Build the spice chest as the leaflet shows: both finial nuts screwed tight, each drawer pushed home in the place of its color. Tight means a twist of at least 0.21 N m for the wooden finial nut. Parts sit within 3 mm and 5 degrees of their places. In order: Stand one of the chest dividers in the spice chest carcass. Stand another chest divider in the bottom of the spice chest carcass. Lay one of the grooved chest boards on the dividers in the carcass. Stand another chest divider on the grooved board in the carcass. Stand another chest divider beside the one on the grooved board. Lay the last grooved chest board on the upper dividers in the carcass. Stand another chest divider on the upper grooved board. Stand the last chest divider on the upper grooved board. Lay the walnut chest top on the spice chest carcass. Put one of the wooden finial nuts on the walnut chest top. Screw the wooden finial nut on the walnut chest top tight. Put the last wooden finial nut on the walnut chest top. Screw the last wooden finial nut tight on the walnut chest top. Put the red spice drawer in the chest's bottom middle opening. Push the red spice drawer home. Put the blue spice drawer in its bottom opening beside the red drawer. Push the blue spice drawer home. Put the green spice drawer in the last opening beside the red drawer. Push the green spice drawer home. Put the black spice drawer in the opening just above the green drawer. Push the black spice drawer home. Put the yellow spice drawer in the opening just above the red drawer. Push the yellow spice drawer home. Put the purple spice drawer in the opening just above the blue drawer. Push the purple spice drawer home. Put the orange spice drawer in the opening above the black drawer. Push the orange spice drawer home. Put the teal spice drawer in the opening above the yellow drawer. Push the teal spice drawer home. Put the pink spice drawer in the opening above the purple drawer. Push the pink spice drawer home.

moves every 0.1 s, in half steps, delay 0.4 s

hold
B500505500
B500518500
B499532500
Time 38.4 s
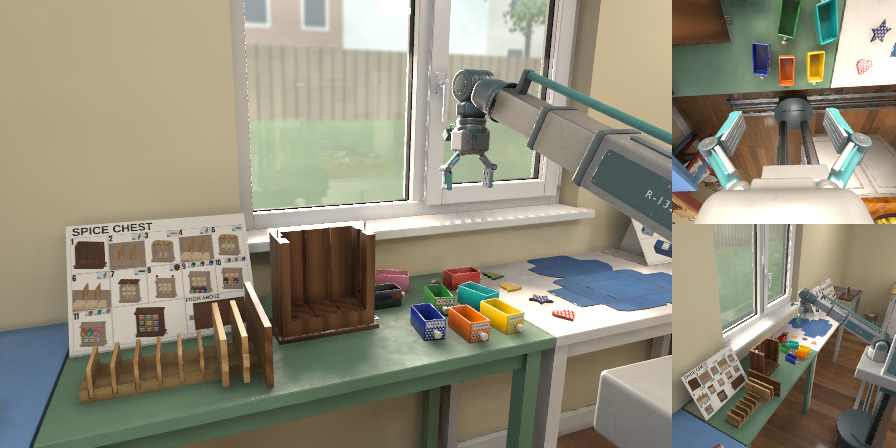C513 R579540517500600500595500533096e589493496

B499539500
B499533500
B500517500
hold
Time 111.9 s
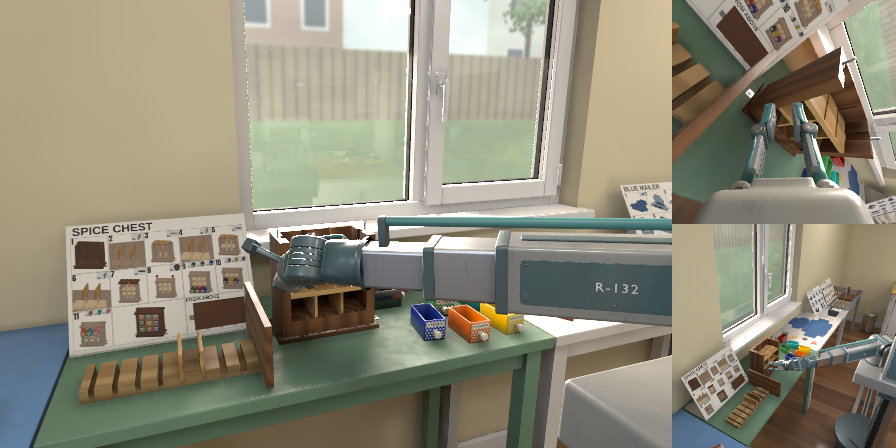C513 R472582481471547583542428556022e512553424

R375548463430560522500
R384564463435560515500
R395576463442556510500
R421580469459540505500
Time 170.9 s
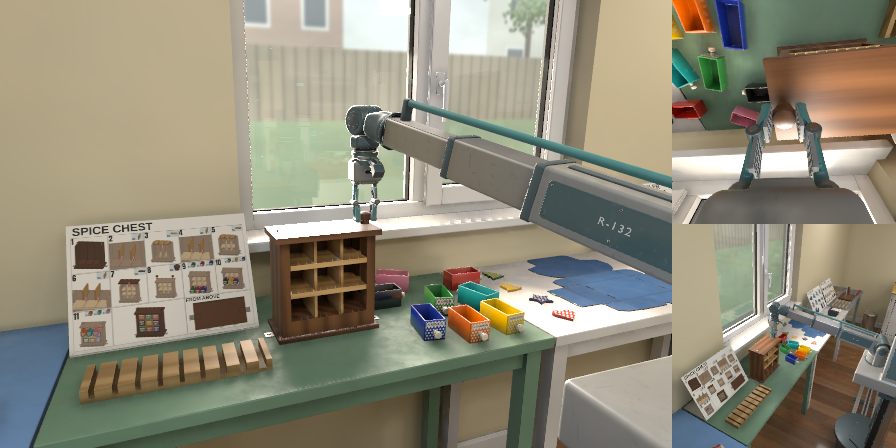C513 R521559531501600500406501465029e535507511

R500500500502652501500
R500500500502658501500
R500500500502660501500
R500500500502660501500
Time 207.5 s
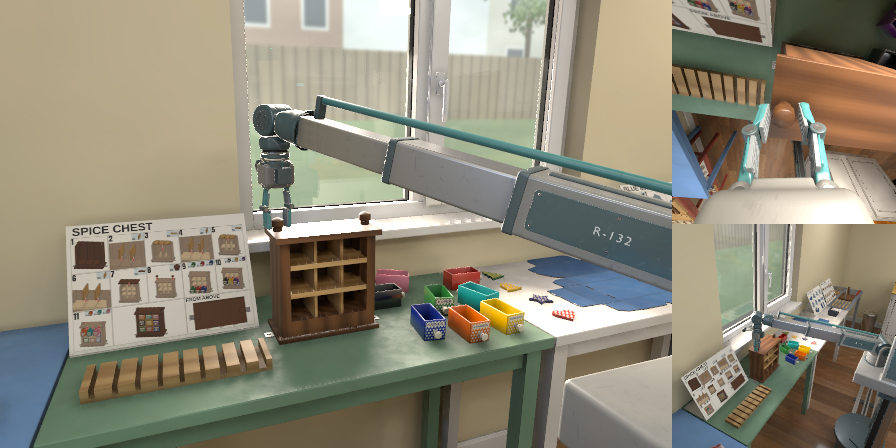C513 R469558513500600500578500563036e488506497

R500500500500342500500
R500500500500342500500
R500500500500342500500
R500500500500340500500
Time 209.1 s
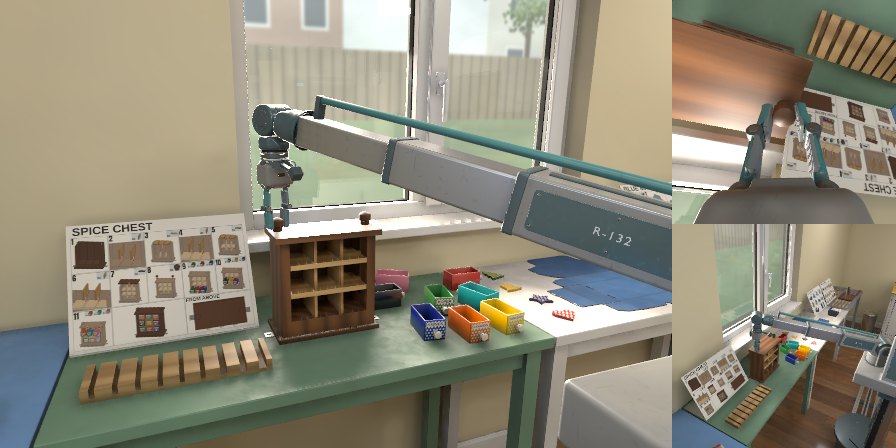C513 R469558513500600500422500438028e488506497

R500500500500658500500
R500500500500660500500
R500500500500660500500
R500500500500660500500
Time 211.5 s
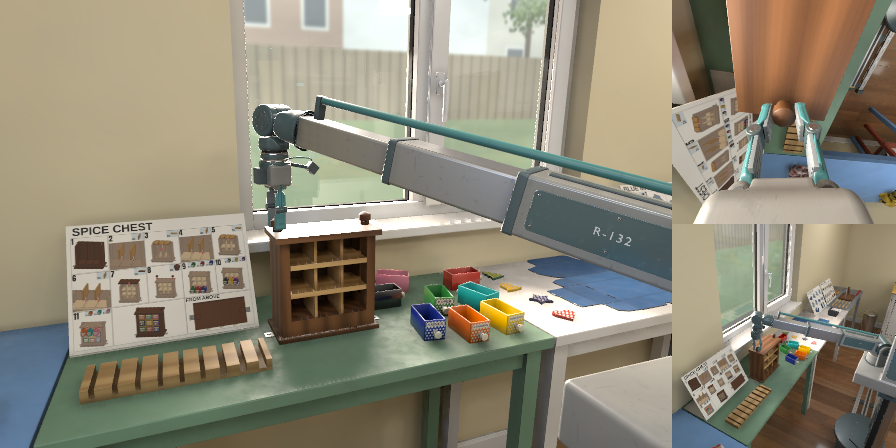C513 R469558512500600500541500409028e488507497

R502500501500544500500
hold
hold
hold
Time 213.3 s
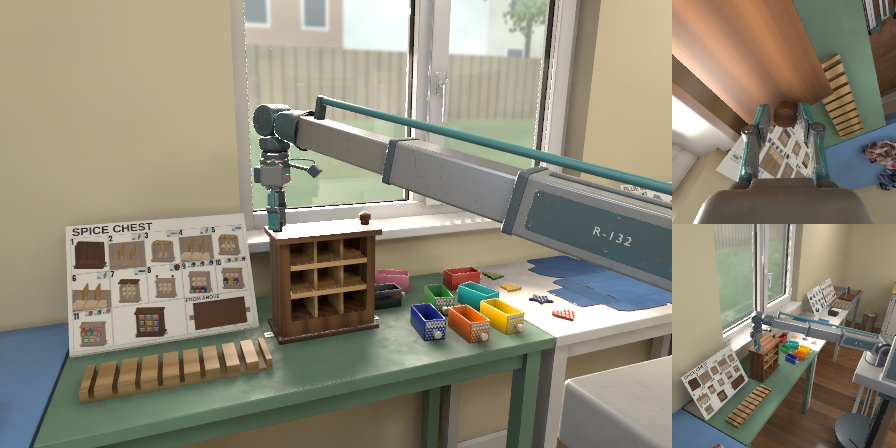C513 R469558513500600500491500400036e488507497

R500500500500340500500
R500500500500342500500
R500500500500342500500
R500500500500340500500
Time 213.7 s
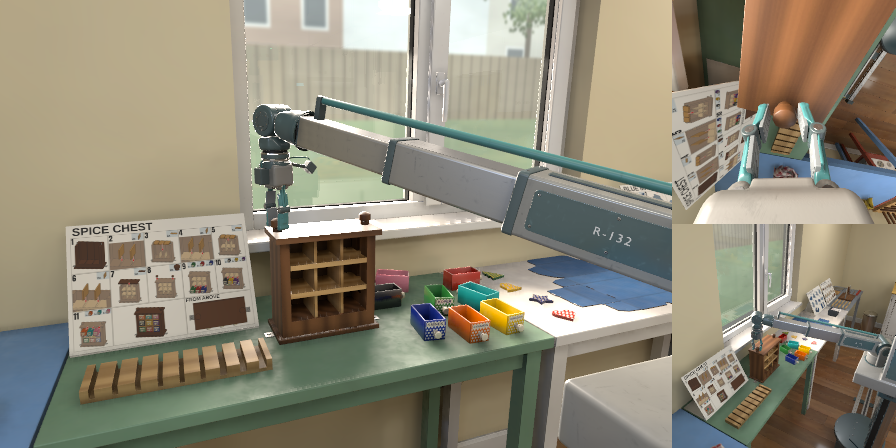C513 R469558513500600500571500430036e488507497

R500500500500340500500
R500500500500340500500
R500500500500340500500
R500500500500340500500
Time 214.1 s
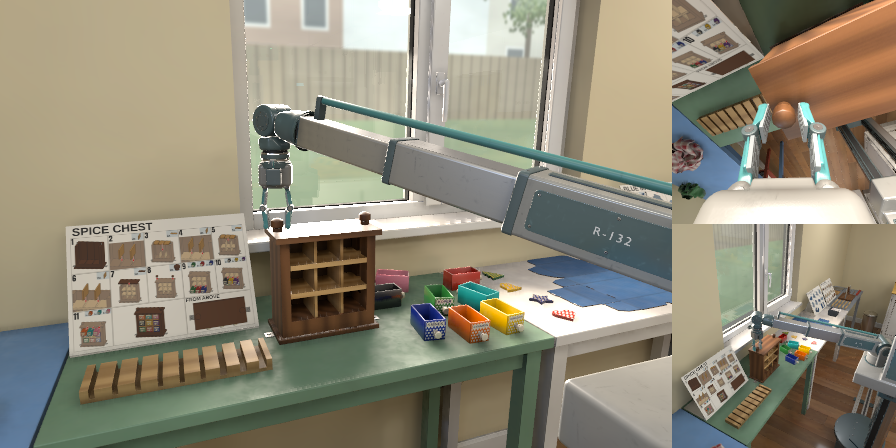C513 R469558513500600500599500512036e488507497

R500500500500340500500
R500500500500342500500
R500500500500342500500
R500500500500342500500
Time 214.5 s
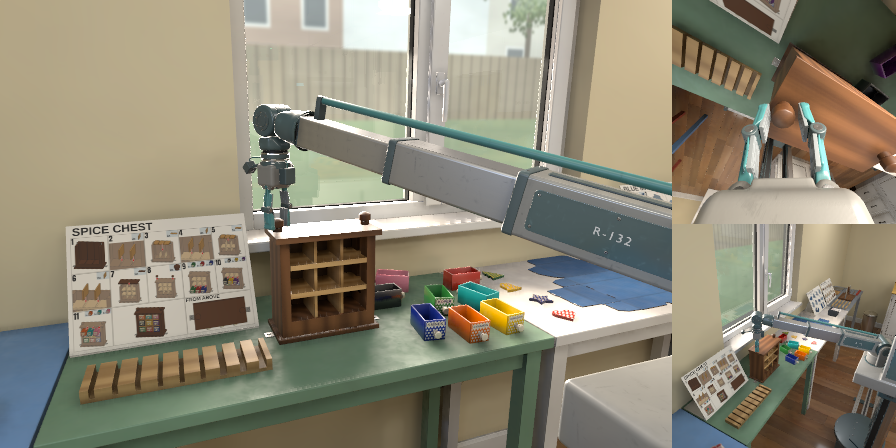C513 R469558513500600500553500585036e488507497

R500500500500340500500
R500500500500340500500
R500500500500340500500
R500500500500340500500
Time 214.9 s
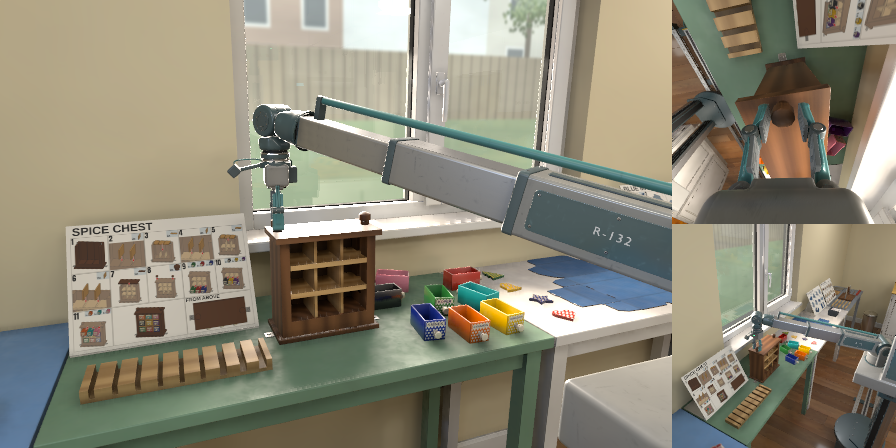C513 R469558513500600500468500595036e488507497

R500500500500340500500
R500500500500348500482
R500500500500380500500
R500500500500418500500
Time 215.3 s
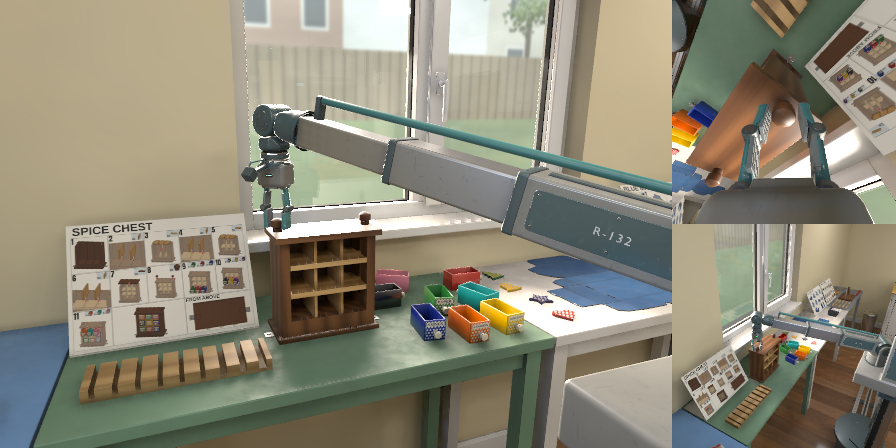C513 R469558513500600500406500534036e488507497

R500500500500456500500
R500500500500488500500
R500500500500544500500
R500500500500596500500
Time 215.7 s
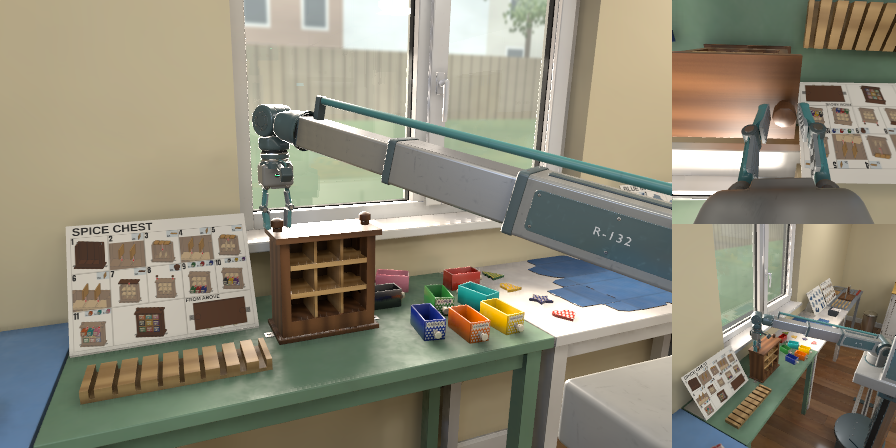C513 R469558513500600500412500452036e488507497

R500500500500636500500
R500500500500652500500
R500502500500658500500
R500502500500660500500
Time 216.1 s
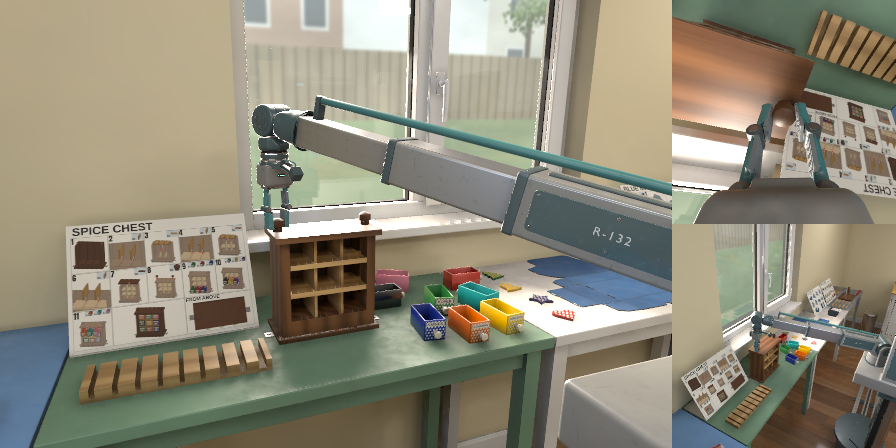C513 R469558513500600500419500441028e487507497

R500502500500660500500
R500502500500660500500
R498502499500660500500
R497502501500660500500
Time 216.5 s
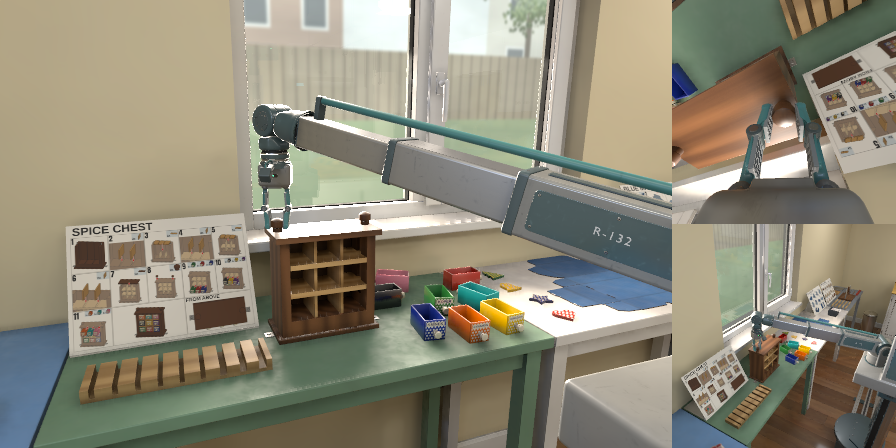C513 R469558513500600500401500516028e488507497

R497502501500660500500
R497502501500658500500
R496502503500658500500
R496502503500660500500
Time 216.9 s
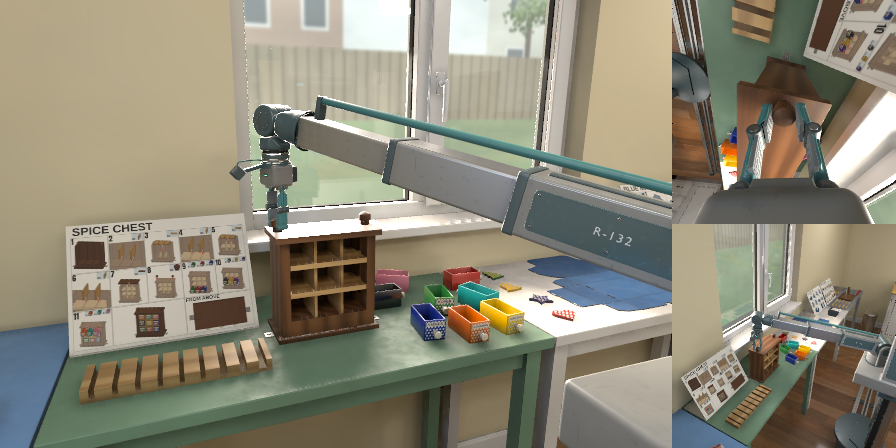C513 R469558512500600500451500587028e488507497

R496502503500660500500
R498502504500660500500
R498502504500660500500
R498502504500660500500
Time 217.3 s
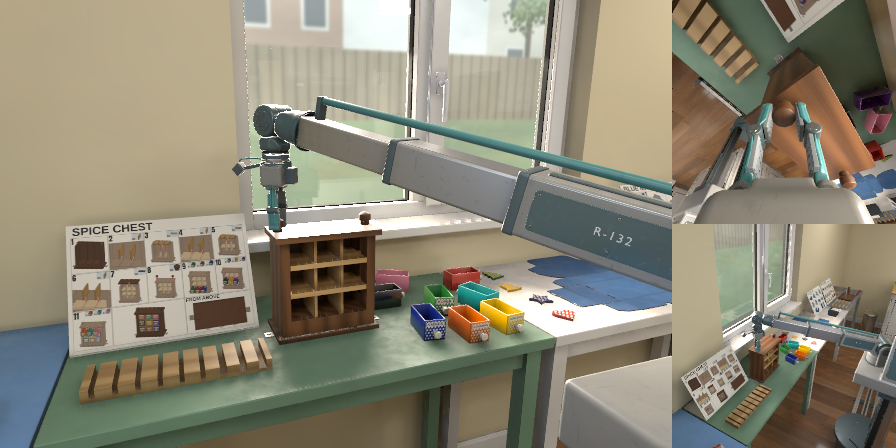C513 R469558512500600500537500593028e488507497

R498502504500660500500
R500502504500660500500
R500502504500660500500
R500502504500660500500
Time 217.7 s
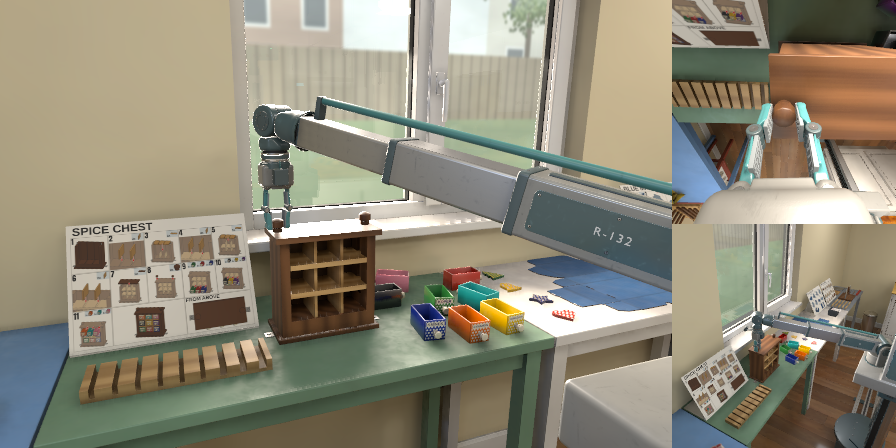C513 R469559512500600500595500530028e488507497

R500502504500660500500
R501502503501660498500
R501502503500660500500
R503502504500654500500
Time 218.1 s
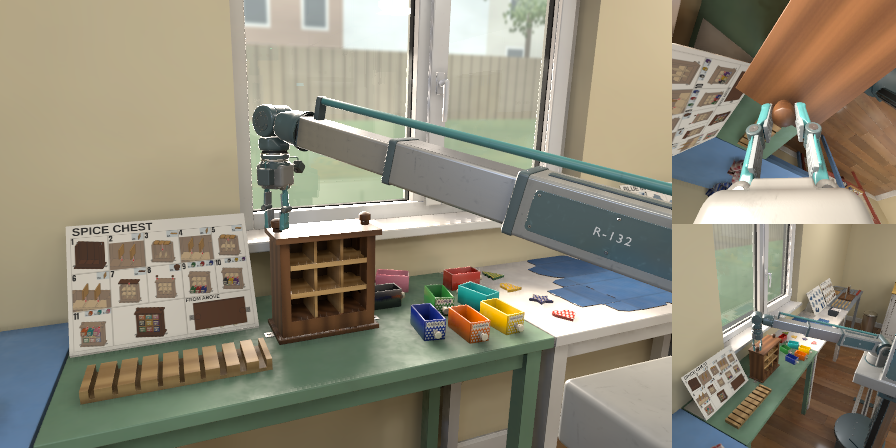C513 R469559512500600500583500444028e488507497

R503502504500622500500
R502502501500582500500
R502502501500542500500
hold
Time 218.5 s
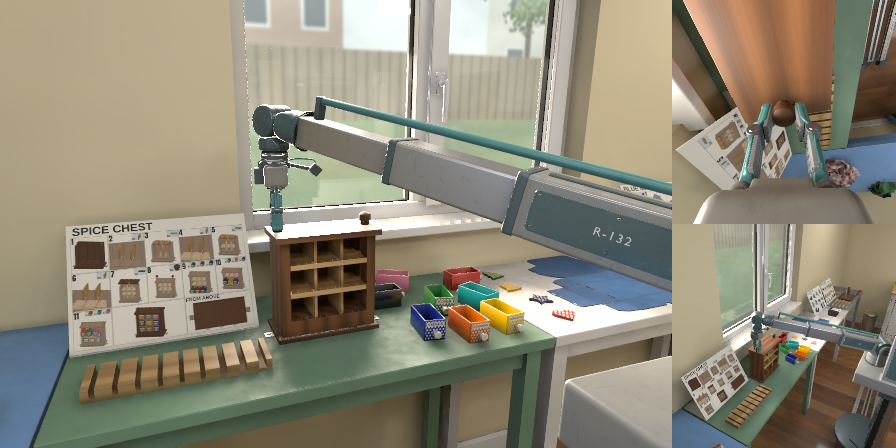C513 R469559512500600500509500400028e488507497

hold
hold
hold
R502502501500500500510
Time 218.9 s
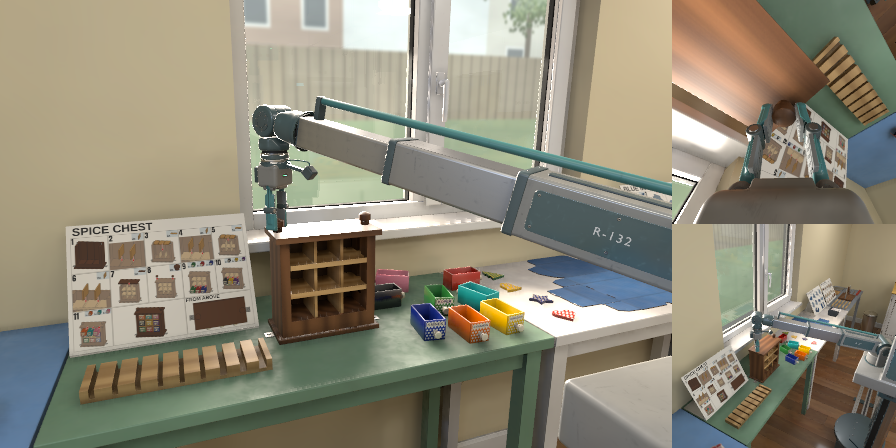C513 R469559512500600500454500411028e488507497

R502502501500500500508
hold
hold
R500498500500476500500
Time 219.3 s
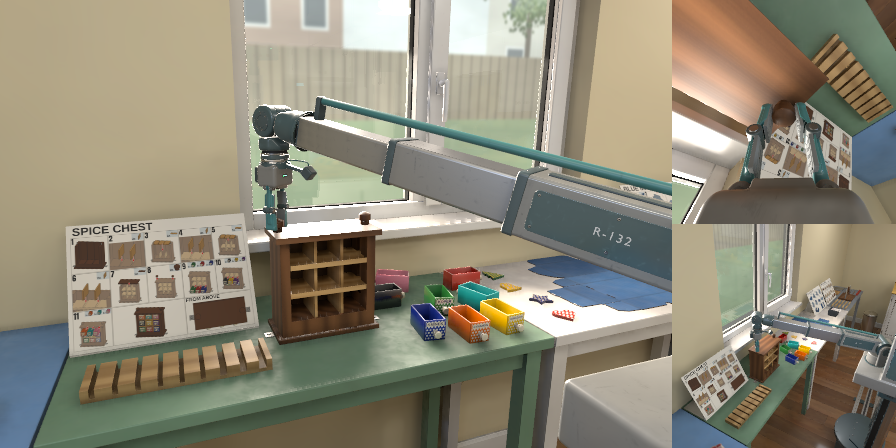C513 R469559512500600500452500412028e488507497

R500500500500434500500
R500500500501392498500
R500500500501368498500
R500500500500358500500
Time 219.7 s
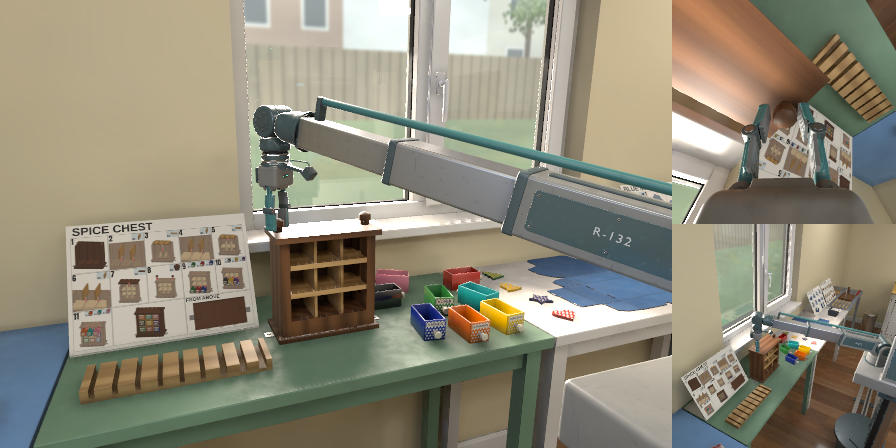C513 R469559513500600500452500412036e488507497

R500500500500356500500
R500500500500356500500
R500500500500356500500
R500500500500356500500
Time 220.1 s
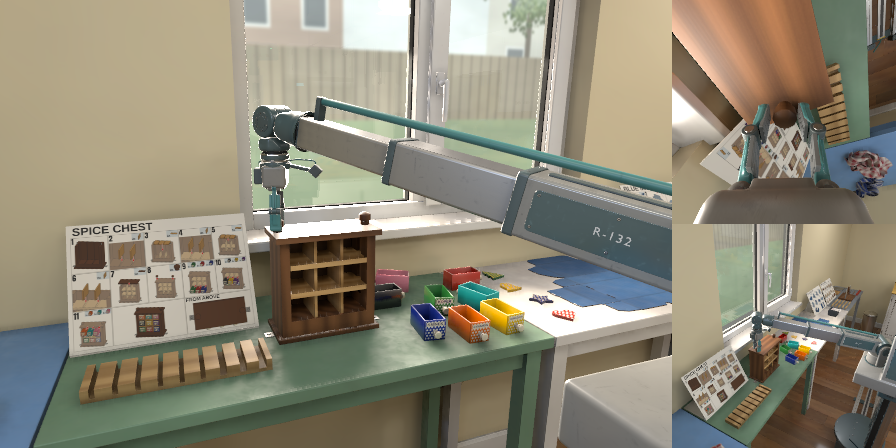C513 R469559513500600500507500400036e488507497

R500500500500356500500
R500500500500356500500
R500500500500356500500
R500500500501354498500
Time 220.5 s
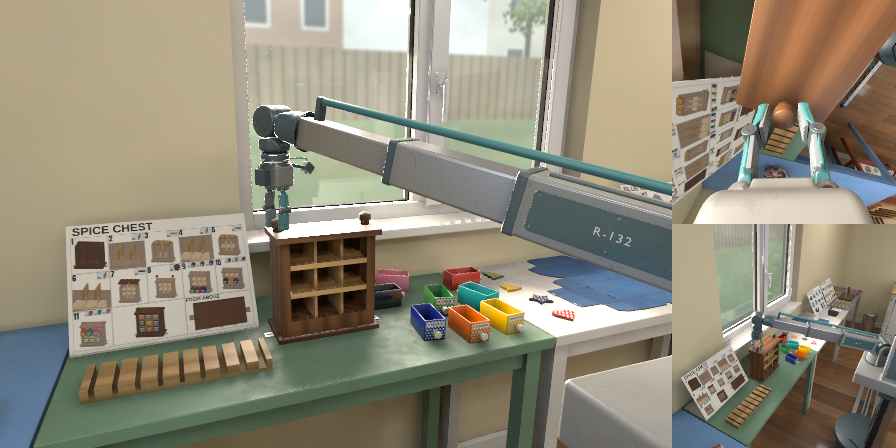C513 R469559513500600500577500436036e488507497

R500500500501354498500
R500500500500356500500
R500500500500356500500
R500500500500356500500
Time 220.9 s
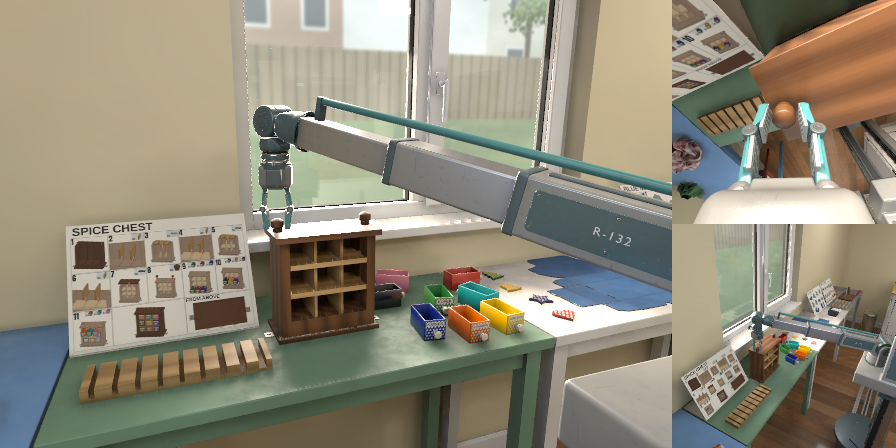C513 R469559513500600500599500511036e488507497

R500500500500356500500
R500500500500356500500
R500500500500356500500
R500500500500374500477
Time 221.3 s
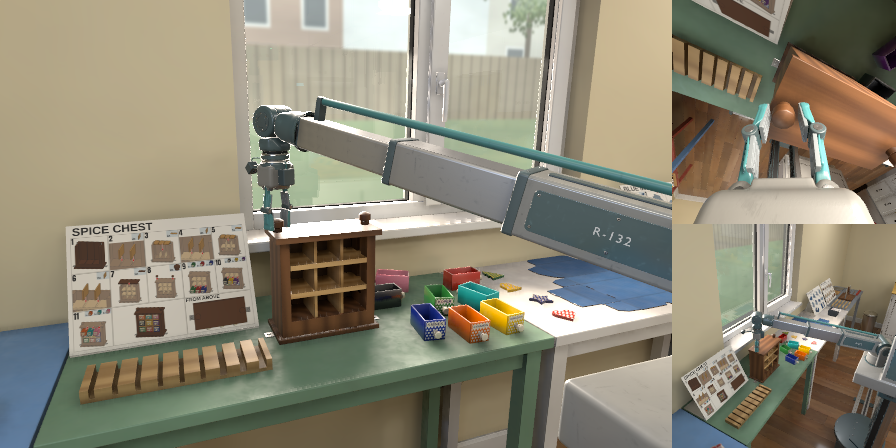C513 R469559513500600500560500580036e488507497

R500500500500406500500
R500500500500442500500
hold
R499500502500516500500
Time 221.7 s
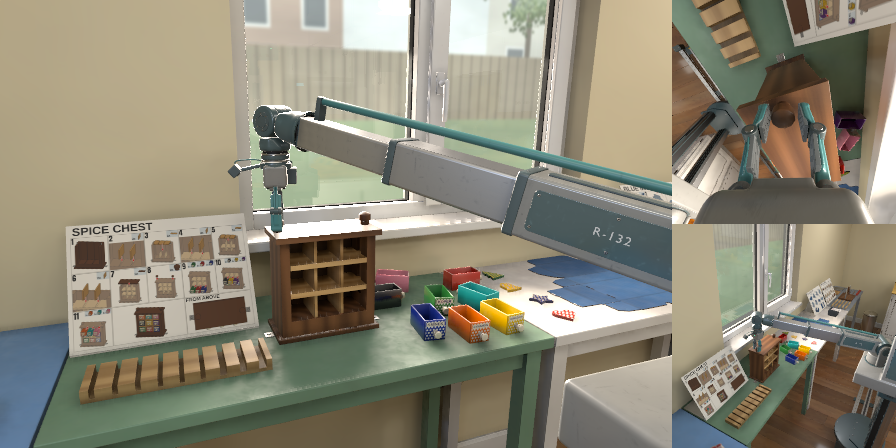C513 R469559513500600500484500599036e488507497

R499500502501570498500
R499500502501618498500
R499500502500646500500
R499500502500656500500
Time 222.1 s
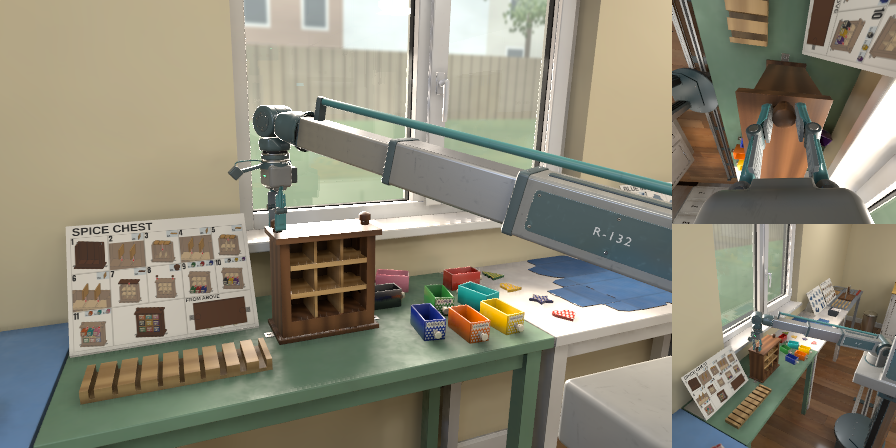C513 R469559512500600499452500588028e488507497

R499500502500660500500
R499500502500660500500
R499500502500662500500
R499500502500662500500
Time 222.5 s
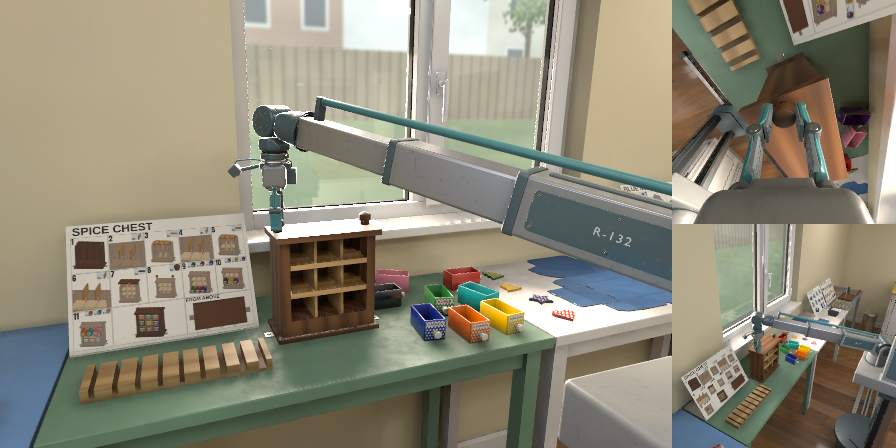C513 R469559512500600500511500599028e488507497

R499500502500662500500
R499500502500660500500
R499500502500660500500
R499500502500660500500
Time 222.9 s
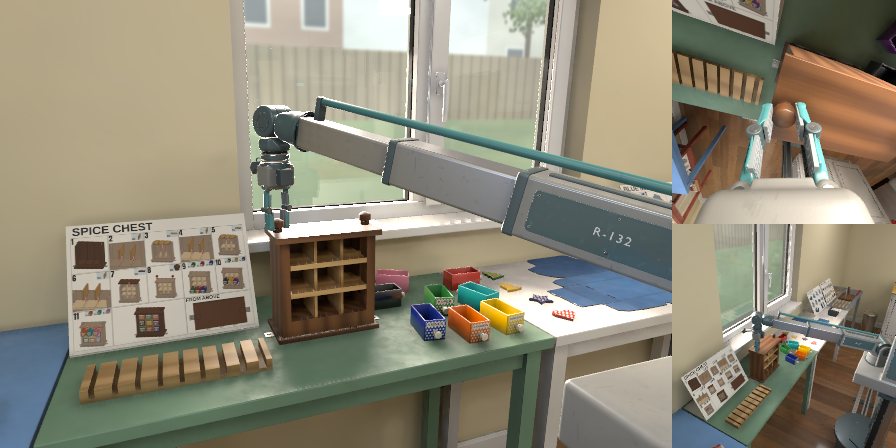C513 R469559512500600500584500555028e488507497

R499500502500662500500
R499500502500662500500
R499500502500662500500
R499500502500640500500
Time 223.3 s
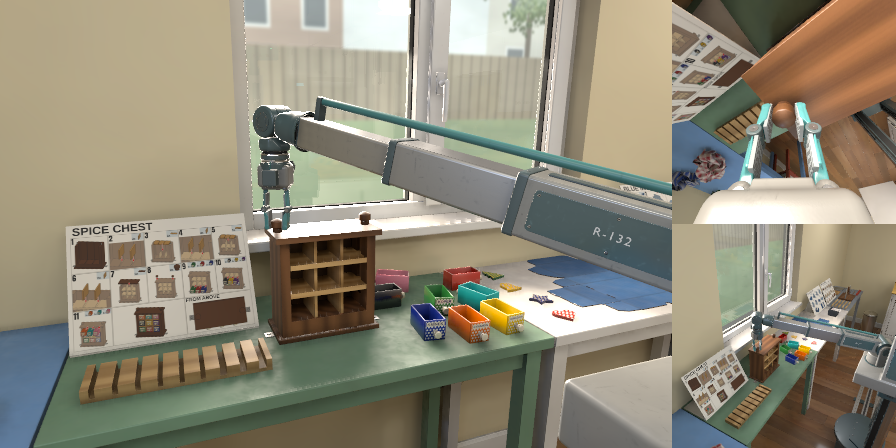C513 R469559512500600500595500470028e488507497

R499500502500604500500
R499500502500564500500
hold
hold
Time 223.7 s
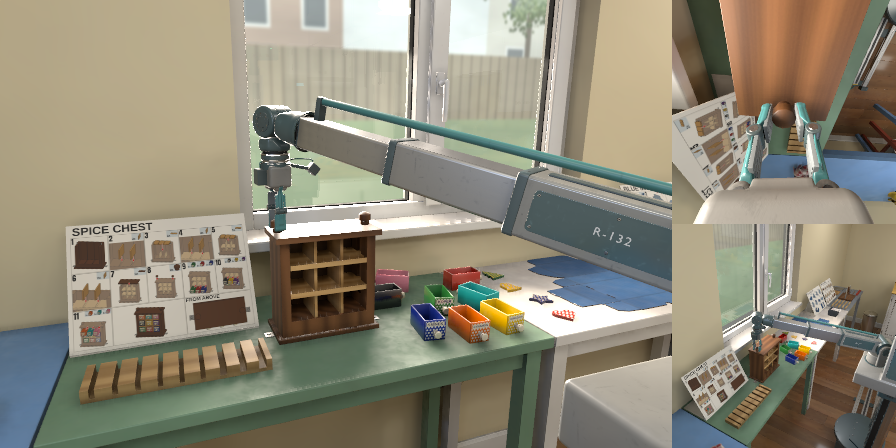C513 R469559512500600500537500407028e488507497

hold
hold
R499500502500502500514
hold
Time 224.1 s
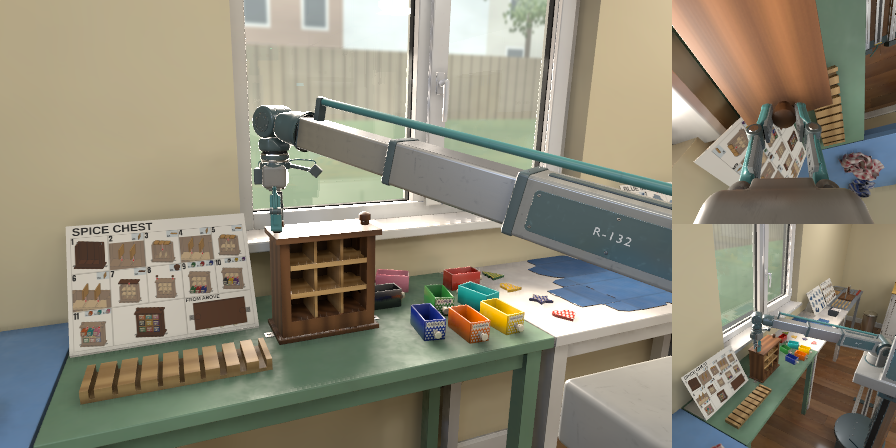C513 R469559512500600500502500400028e488507497

hold
hold
hold
hold
hold
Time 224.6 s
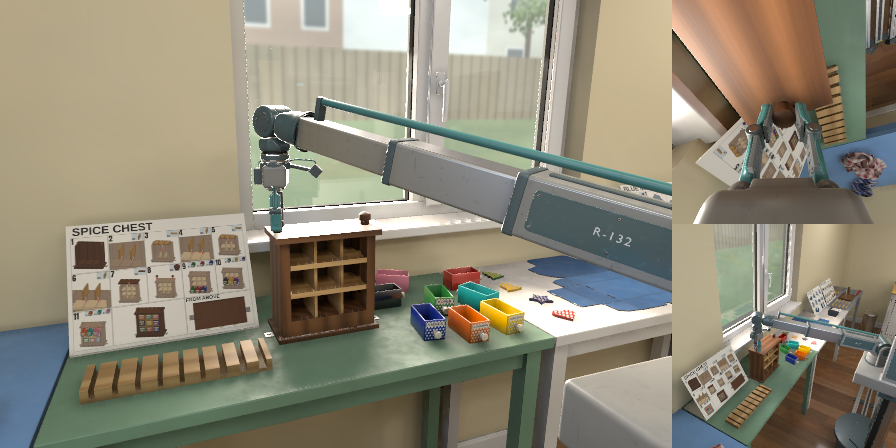C513 R469559512500600500500500400032e488507497

hold
R500500500500500500471
hold
hold
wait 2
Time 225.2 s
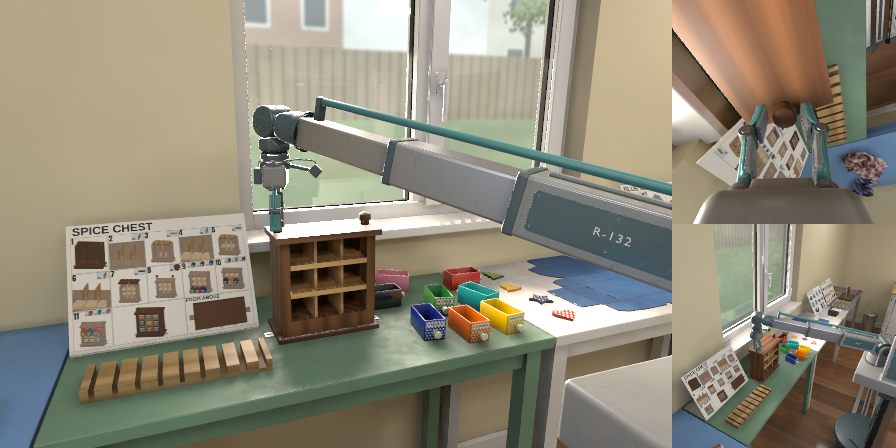C513 R469559513500600500500500400042e488507497

hold
R501500503500522500500
R501500503500564500500
R501500503500586500500
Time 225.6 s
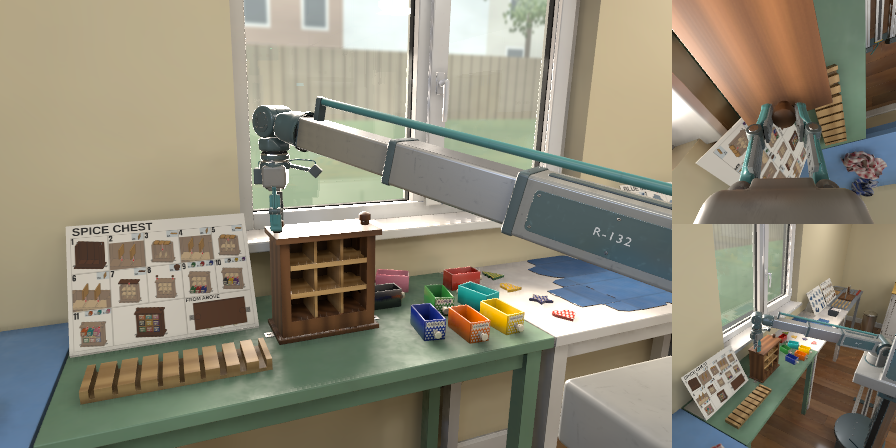C513 R469559512500600500500500400028e488507497

R499500502500582500500
R499500502501556498500
hold
hold
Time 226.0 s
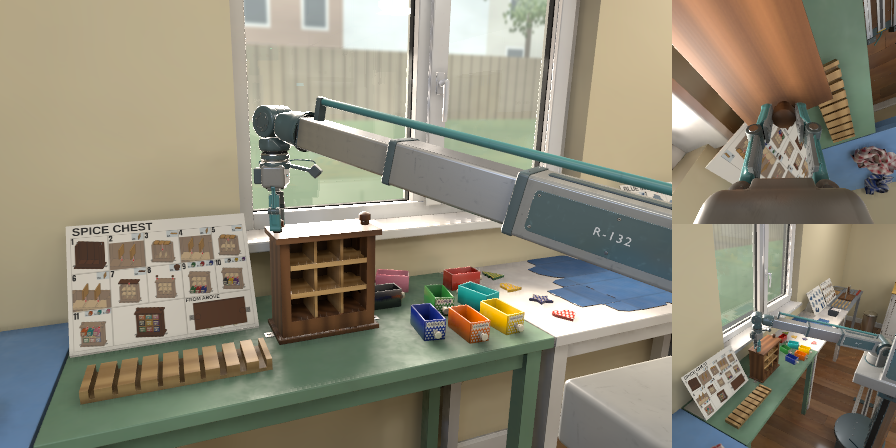C513 R469559512500600499484499401029e488507497

R499500502502508501500
hold
hold
hold
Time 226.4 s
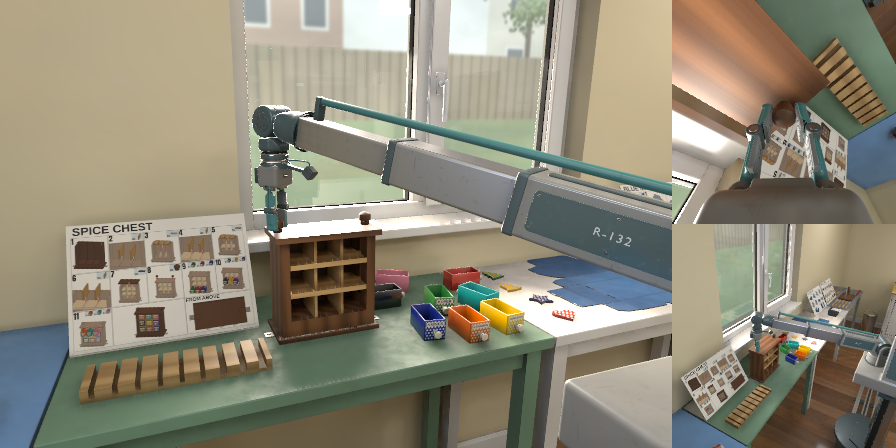C513 R469559512500600500456500410028e488507497

R501500503500502500514
hold
hold
hold
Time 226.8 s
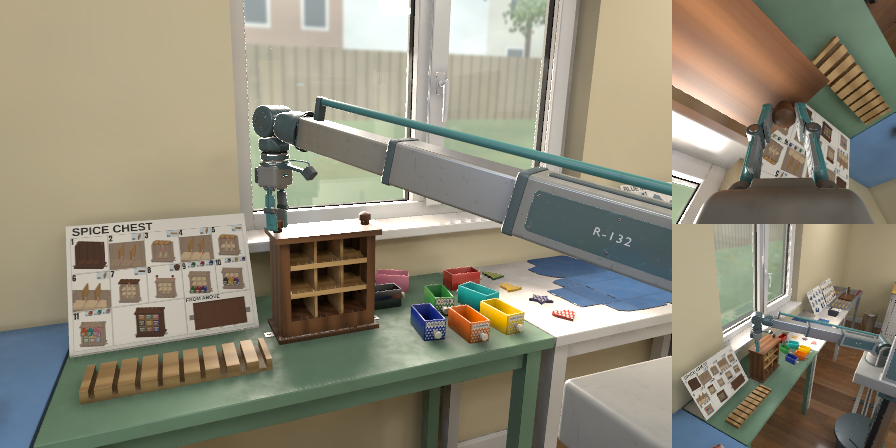C513 R469559512500600500455500411028e488507497

hold
hold
hold
R501476498
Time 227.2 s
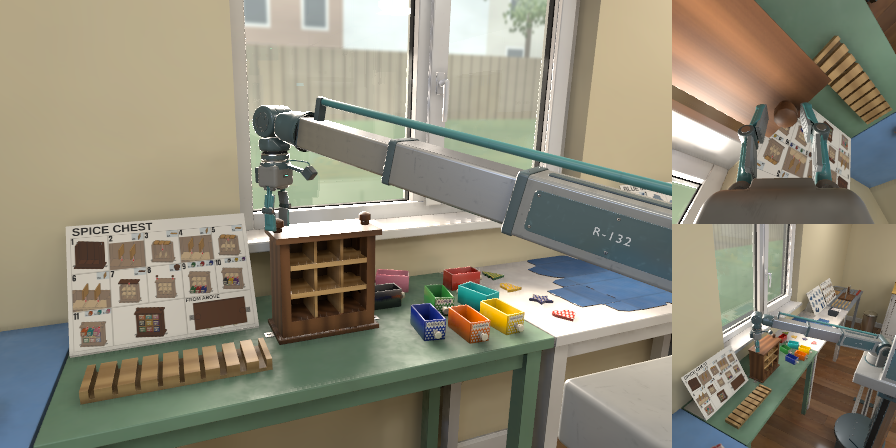C513 R469559513500600500454500411042e488507497

R503452499
R512430504500498500500
R527426514500494500500
R555432529499482502500
R581440543498468504500
R605458554499450506500
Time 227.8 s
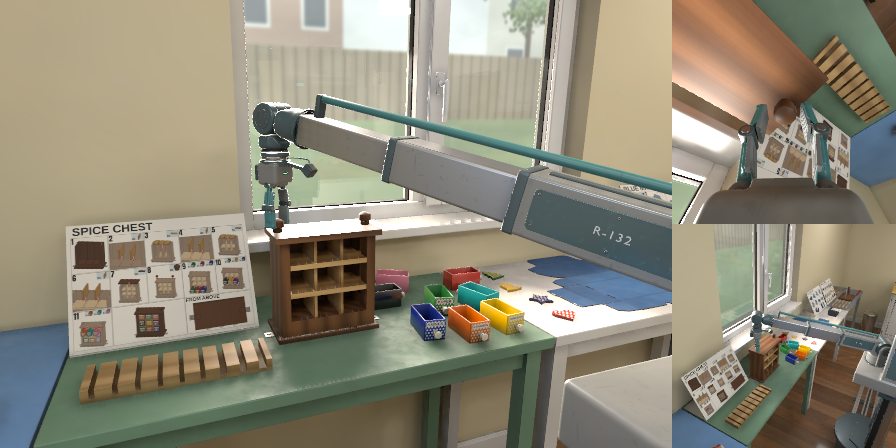C513 R469556513500600500454500411042e488504497

R617476562500434509504
R620494564501420512500
R617506565502412513508
R613514564504408514500
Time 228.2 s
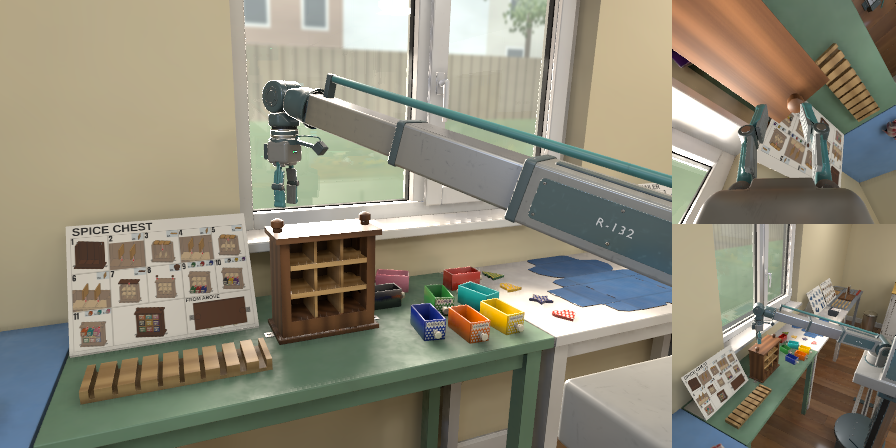C513 R476545516499600500461499408042e494494500

R611522564504406514504
R611528564506406514500
R611532564508406515504
R609536563510408515500
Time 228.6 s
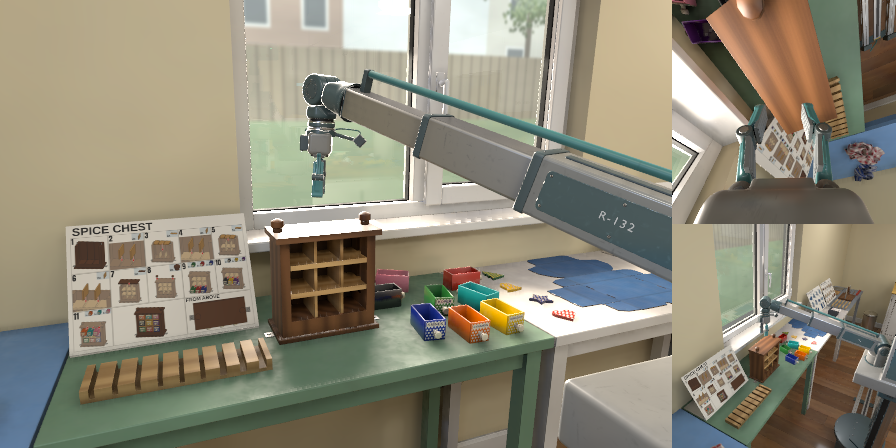C513 R495542526494600498501498400050e515492509

R608538562512408516504
R605542562512408516500
R607544563514408516504
R605546562516408517500
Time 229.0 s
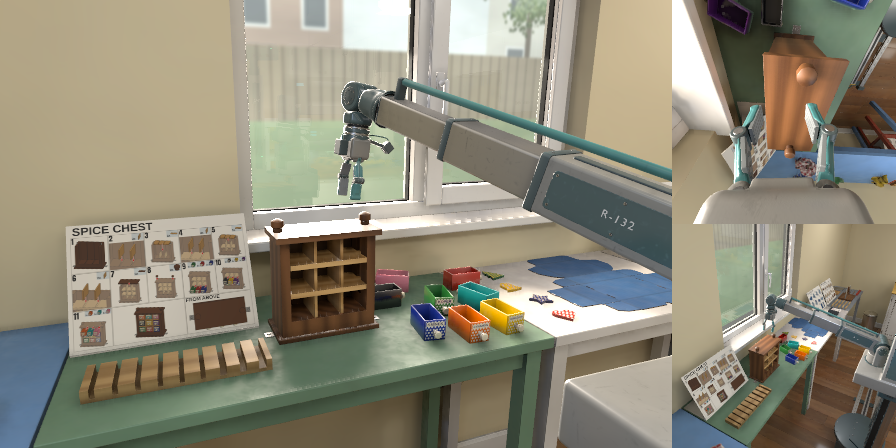C513 R513546537487599496551503414058e534496519

R606548561517408518503
R603550562520408517500
R603552562520410517503
R603554562522410518500
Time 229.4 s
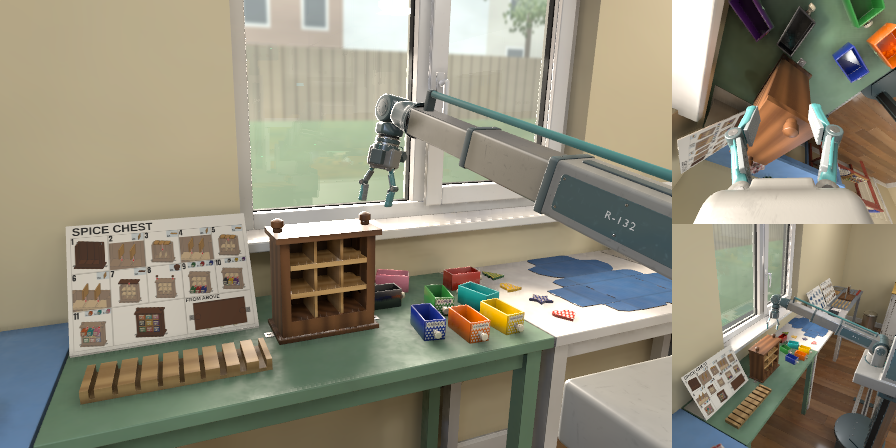C513 R530552547480598494586514451066e553503529

R603554562524410519500
R601558561525412520500
R600558562527412521500
R599560561527412521500
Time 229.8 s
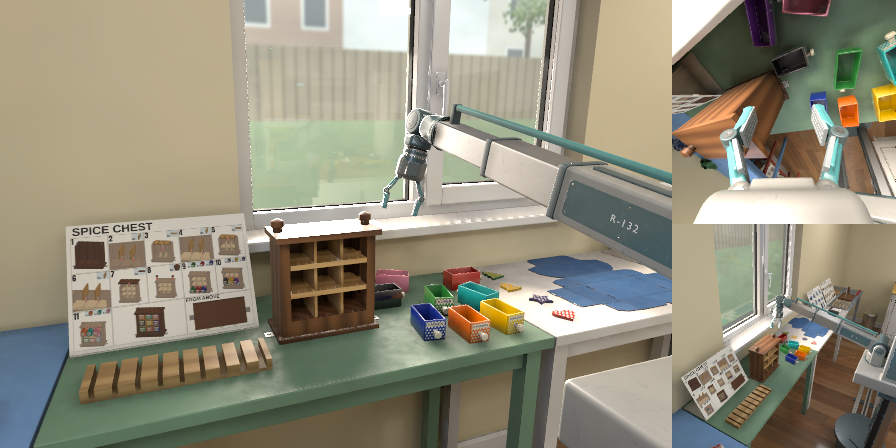C513 R547561557474596492596526501072e571511539

R599562561530412520500
R598562559532414521500
R598564559533414522500
R596566558533414522500
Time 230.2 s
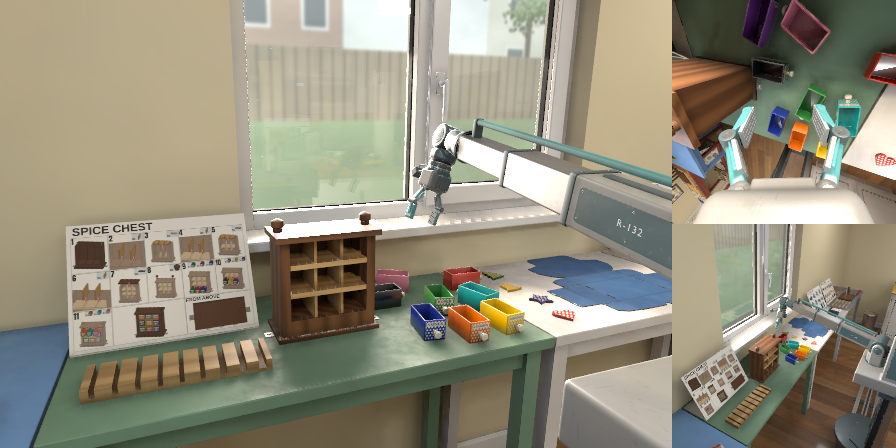C513 R564570567467594490580533550072e589520549

R595570560535416523500
R594574561535418523500
R594580561533424522500
R593586559531434519500
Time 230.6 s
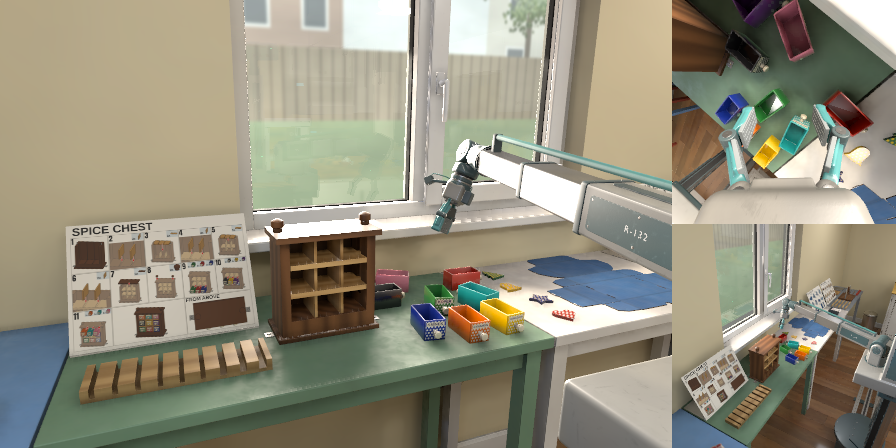C513 R580580577461591488542529586072e606530559

R585592554526448516500
R564586541518466509500
R542576527511480506500
R522552514
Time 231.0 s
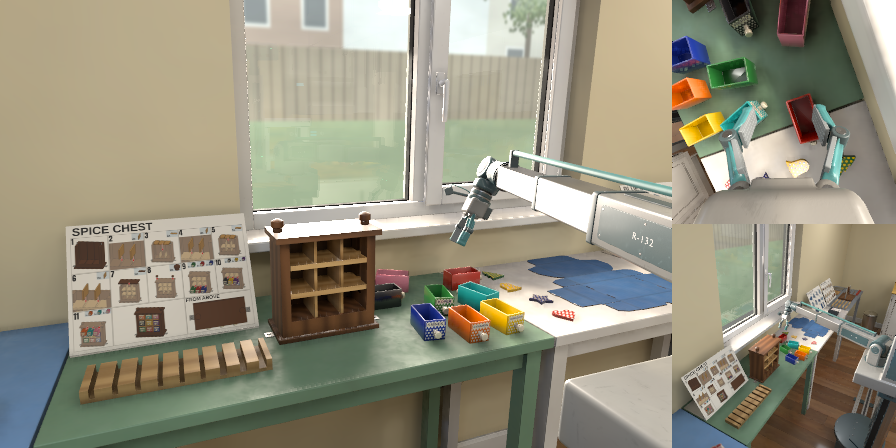C513 R595592587455588486495514599072e622542570

R512532507
hold
hold
hold
